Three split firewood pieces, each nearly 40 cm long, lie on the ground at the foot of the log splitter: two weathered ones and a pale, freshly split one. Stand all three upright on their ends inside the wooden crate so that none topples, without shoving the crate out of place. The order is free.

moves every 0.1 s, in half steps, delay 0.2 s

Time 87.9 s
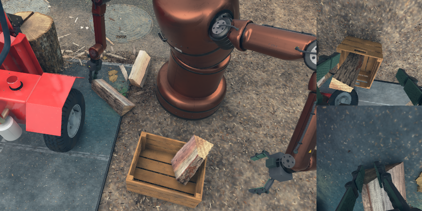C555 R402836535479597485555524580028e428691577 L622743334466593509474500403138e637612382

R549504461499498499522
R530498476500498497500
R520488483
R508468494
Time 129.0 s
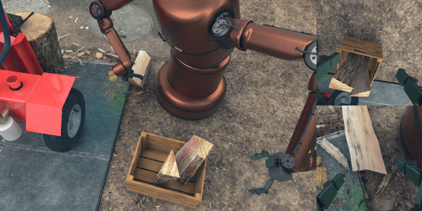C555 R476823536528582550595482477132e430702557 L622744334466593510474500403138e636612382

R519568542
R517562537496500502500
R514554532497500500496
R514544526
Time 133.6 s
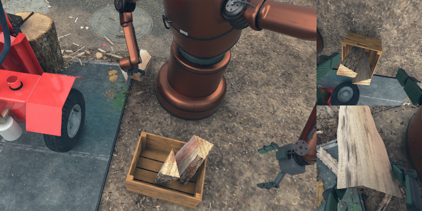C555 R482825550524584548596484479095e463702577 L622723334466593510474500403138e643594385

R498468487493502499500
R498456479489502501500
R493442469483500501500
R493428464479498502500 L500500500
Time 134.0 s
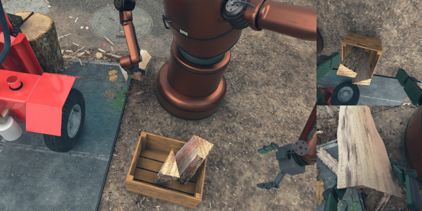C555 R483823549524586545597484479095e462701579 L622724334466593510474500403138e643594385

R490416461475496504500
R491404459473496505500
R491398459473494505500
R493394466475494507500
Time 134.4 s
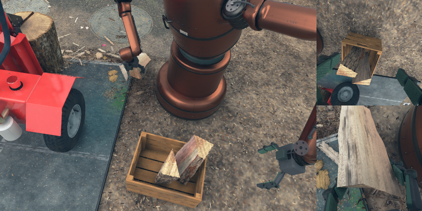C555 R482811543521592532597484482095e459694589 L622723334465593510474500403138e643594385

R493392472479494508500
R495392476483494509500
R495394473486494509500e477452525
R493400469489492509500e475460512
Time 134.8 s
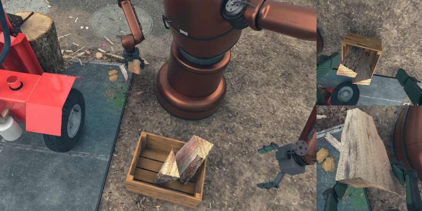C555 R480793538515597518598488488096e456684599 L622723334465593510474500403138e643594385

R493404464492494509500e477470498
R491410454493496507500e478480488
R492414444492498506500e481490480
R493422434492496506500e480502471
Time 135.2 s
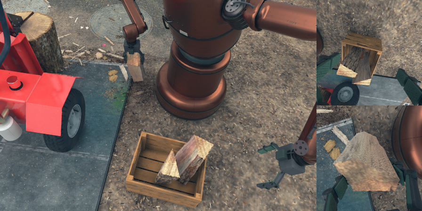C555 R479777533507599511600494492096e453676604 L622723334466593510474500403138e643594385

R494438427490494505500e486514462
R498452422489494503500e487520455 L501498501
R496462412482494502500e487518458
R496466421483494504500e488516462
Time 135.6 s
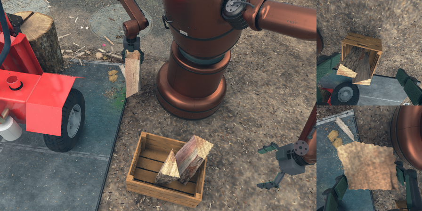C555 R478766521504600507600497495096e450677600 L622724334466593510474500403138e643594385

R498472434487494502500e490516464
R497472443490496502500e491512468
R498476460493498502500e493506478
R499480475494498503500e495502485
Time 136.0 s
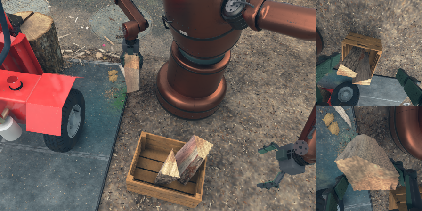C555 R478762508503600498600497499095e448680593 L622723334466593510474500403138e643594385

Re494500489
L500500500
hold
R500486500
